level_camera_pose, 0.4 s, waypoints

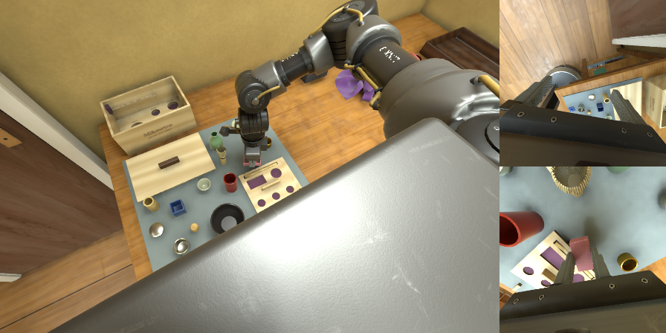R 8 680 389, 0 100 0, 0 0 100, 30. L -502 420 64, 0 100 0, 5 0 100, 110. Base. Head -30 62. Camera 738, 0 88 47, 100 0 0
R502670347500600500500500600030 L375605266500600500505500600110 B500500500 E500500

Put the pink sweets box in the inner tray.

R504668339500600500469500595000
